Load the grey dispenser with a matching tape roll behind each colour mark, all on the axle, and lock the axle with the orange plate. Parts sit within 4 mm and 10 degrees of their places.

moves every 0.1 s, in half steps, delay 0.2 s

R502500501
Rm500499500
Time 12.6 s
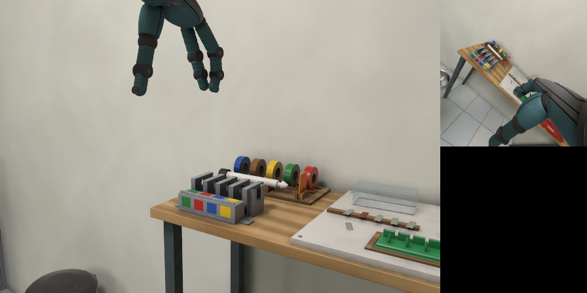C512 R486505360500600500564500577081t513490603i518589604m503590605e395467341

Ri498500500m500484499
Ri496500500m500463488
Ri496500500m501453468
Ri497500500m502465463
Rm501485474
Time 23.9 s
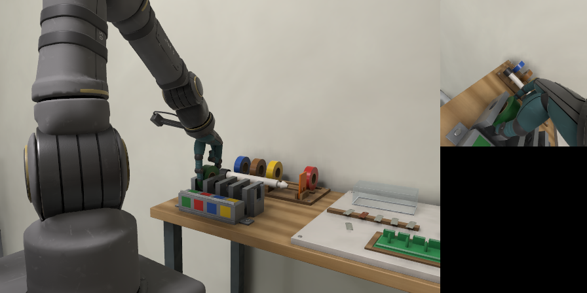C512 R492562470499600501557500582034t512506605i512569605m505538553e454469389

Rt500499500i500501500
R502502499t500499500i499501500
Rt500499500i499502500
Rt500498500i500502500
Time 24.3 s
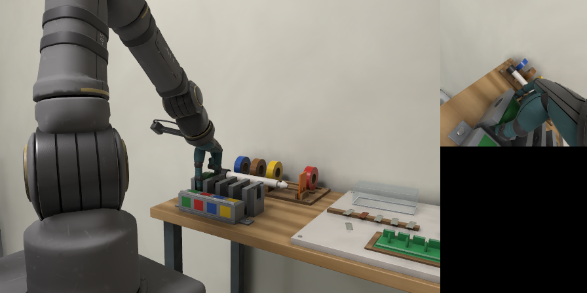C512 R492564470499600501557500582037t512504604i512570605m505538553e454469391

Rt500495500i500507500m500500501
Rt501495500m500499505
R502496499t501498500m500498506
R502484499i501501500m500499506
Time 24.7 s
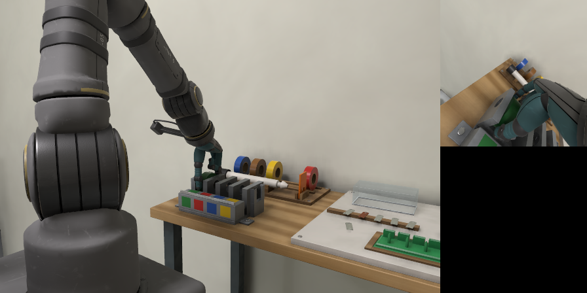C512 R492564470499600501557500582044t512500605i512577606m505537554e454469391

R504468499t500501500m500500505
R513440503t500501500
R531424508
R565438517m500500501
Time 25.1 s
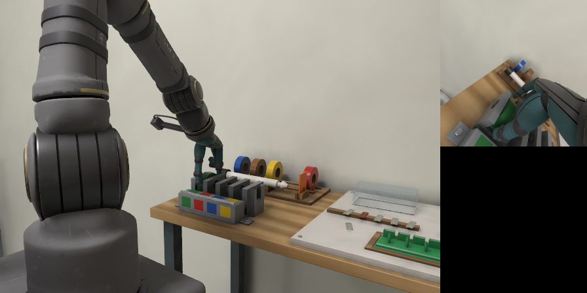C512 R492560470499600501557500582044t513500604i513577606m505536561e454469389

R592470524
R611498531
R617508532499500498500
R619510531499500498500
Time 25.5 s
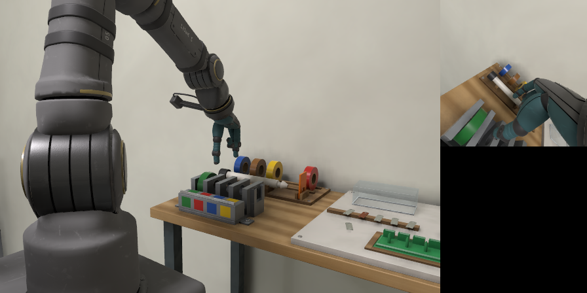C512 R505551474499600501557500582044t513500604i513577606m505536562e458468388

R618510529
R616510530
R616510530
R614510530
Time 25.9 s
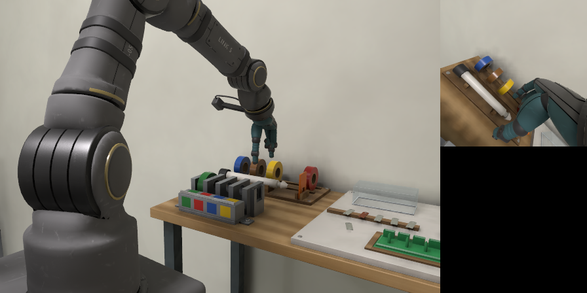C512 R529553481499600500557501582044t513500604i513577606m505536562e471477402

R608510528499500498500
R583508522
R556506513
R529502506
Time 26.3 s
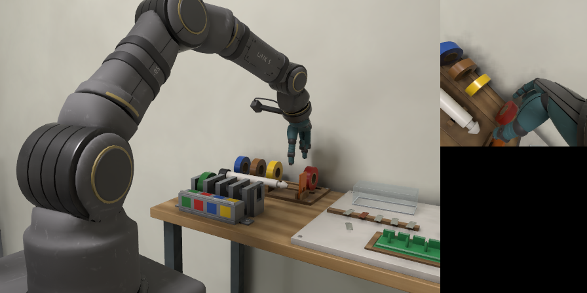C512 R549555486499600499557501582044t513500604i513577606m505536562e483488409

hold
hold
hold
hold
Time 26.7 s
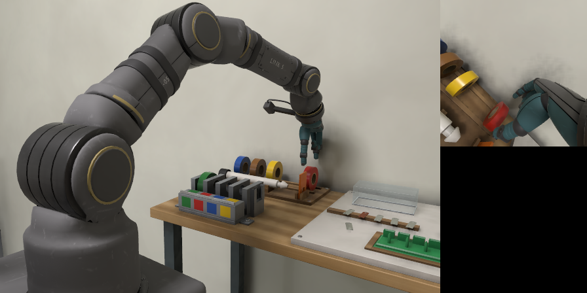C512 R552555487500600500557500582044t513500604i513577606m505536562e486491410

R500500500
R498500501
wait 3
R502508501
R503518503
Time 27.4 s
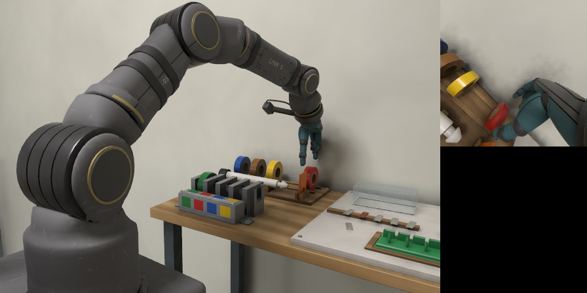C512 R552555487500600500557500582044t513500604i513577606m505536562e485491410

R505534503
R505542503
R502540501
R502532499t500503500i500498500
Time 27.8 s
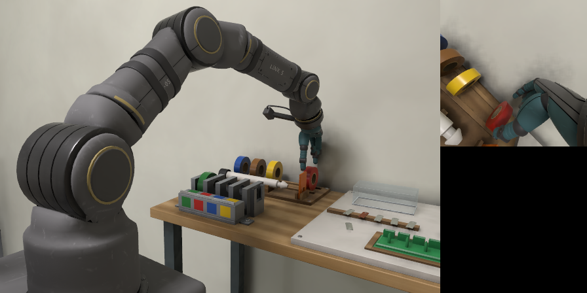C512 R553561488500600500557500582044t513500604i513577606m505536562e487493412

R500518500t500508500i500493500
R502508499t500512500i500489500
Rt500511500i500490500
Rt500502500i500499500
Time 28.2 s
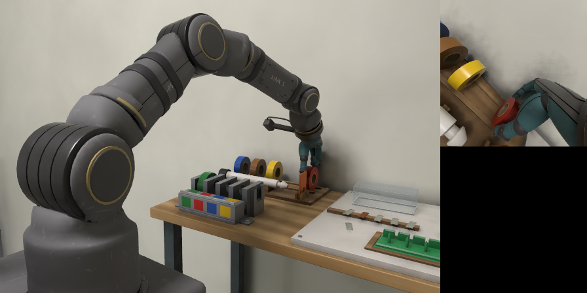C512 R553565488500600500557500582036t513506604i513571606m505536562e487494412

Rt501509500i501492500m500500498
Rt501517499i501485499m500500497
Rt501519498i501483498
R500498500t501521497i501482497m500500497
R500484500i502481497
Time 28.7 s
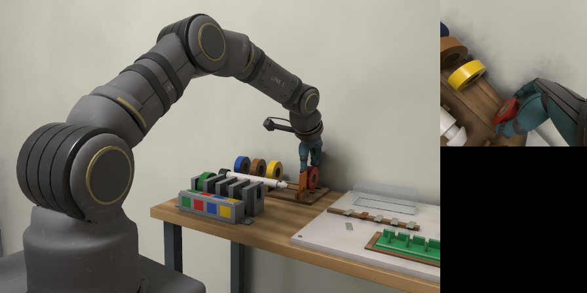C512 R553565488500600500557500582034t513507605i513570606m505536560e488494412

R499462498m500500497e485488500
R497428497e479476493
R486402494e473464487
R458406483i501481497m500500498e456444471
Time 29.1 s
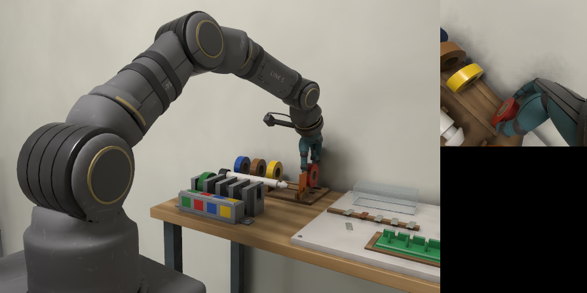C512 R552559488500600500557500582032t513509604i514570606m505537556e486492412

R423430470
R397462458
R385484453500500500500m500501498
R380498451
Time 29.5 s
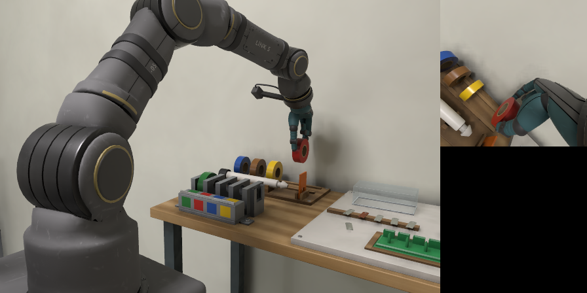C512 R543546484500600500557500582032t513509604i514570606m505537555e479484407

R378502451
R378502451
R381504452
R390508456
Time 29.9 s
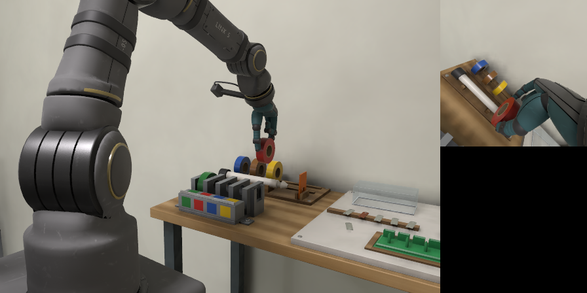C512 R521545475500600501557499582032t513509604i513570606m505538553e465472395

R404514462
R434522473
R462528484
R486522494
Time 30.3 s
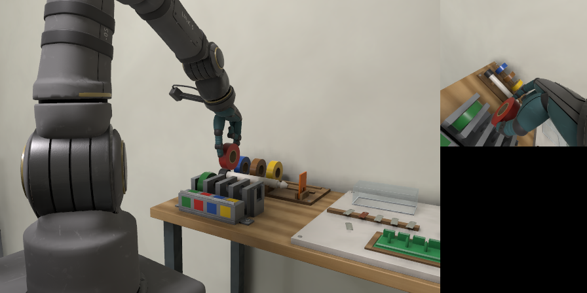C512 R500547467500600501557499582032t513509604i513570606m505538553e459466379

hold
hold
hold
hold
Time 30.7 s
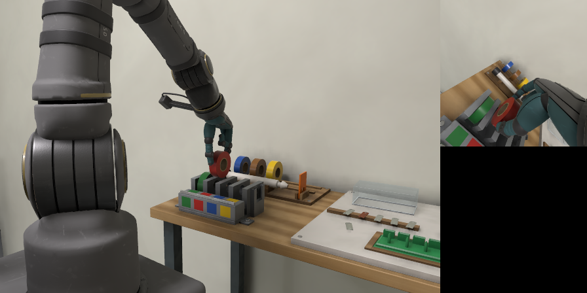C512 R498550466500600500557500582032t513509604i513570606m505538553e459466379

hold
hold
R504500499
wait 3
R500506500
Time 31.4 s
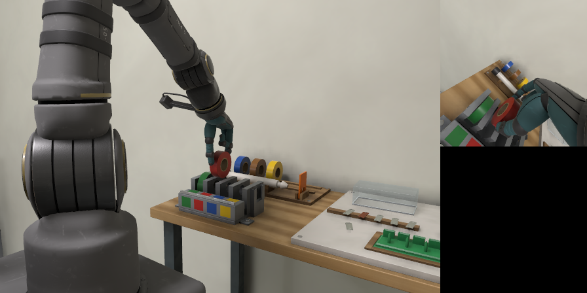C512 R498550466500600500557500582032t513509604i513570606m505538553e459466379

R499514498500502500500
R499530498
R502540499
R502548499
R502548499
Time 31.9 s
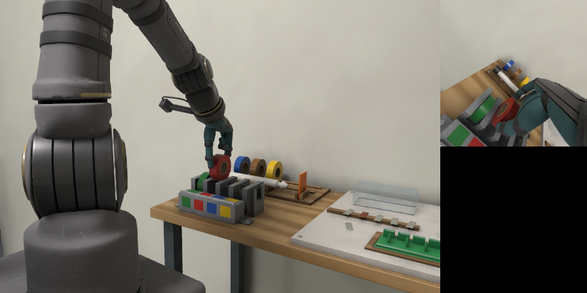C512 R498553466500600500558500582032t513509604i513570606m505538553e458466381

R502538499
R502526499t501514499i500486499
R502514499t500505500i500495500
R500508500t500499500i500501500
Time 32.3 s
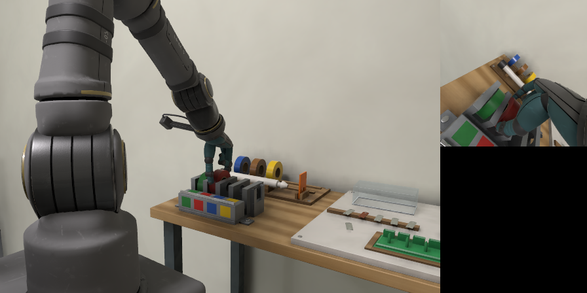C512 R498562466500600500558500581033t513509604i513570606m505538553e457468387

Rt500499500i501501500
Rt500499500i500502500
Rt500498500i500502500
Rt500494500i500505500m500500501
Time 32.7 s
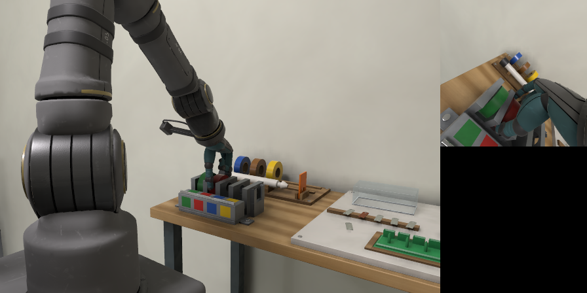C512 R498563466500600500558500581036t513506605i513572606m505538553e457468388

Rt500494500i500505500m500499505
Rt500496500m500500505
R502490499t500499500m500500505
R502476499m500500505
R505452509
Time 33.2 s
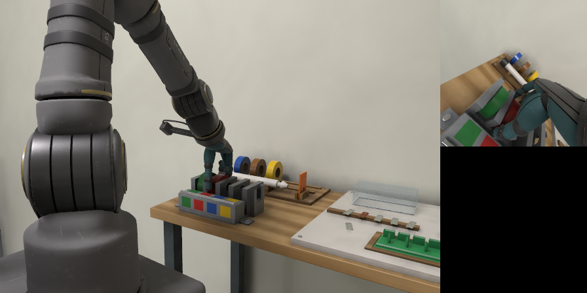C512 R498563466500600500558500581044t513500605i513577606m505537558e457468388

R508430523
R518434551m500500501
R529462581
R535494602
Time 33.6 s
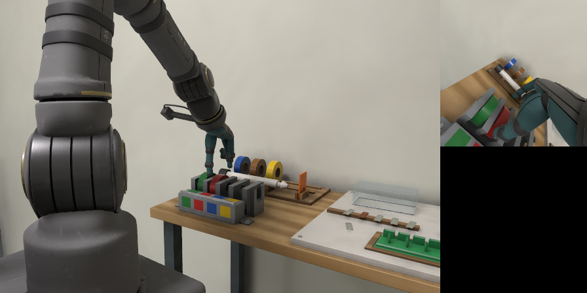C512 R499552470500600500558500581044t513501605i513577606m505537562e458467385

R538510612
R538514612502498499500
R538514612
R537514610
